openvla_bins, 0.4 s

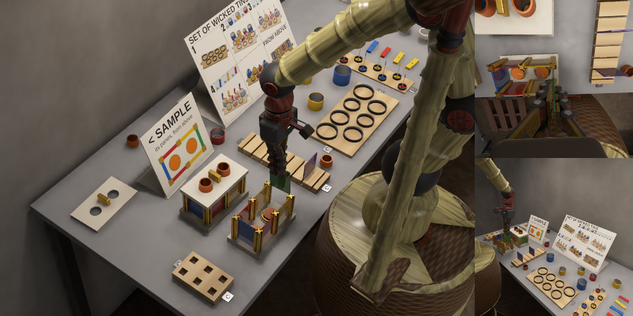R 106 28 1640, 6 72 69, 59 -58 56, 2. Base. Camera 1398, 2 -68 -74

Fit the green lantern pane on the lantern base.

127 130 132 128 128 128 0 128 128 128
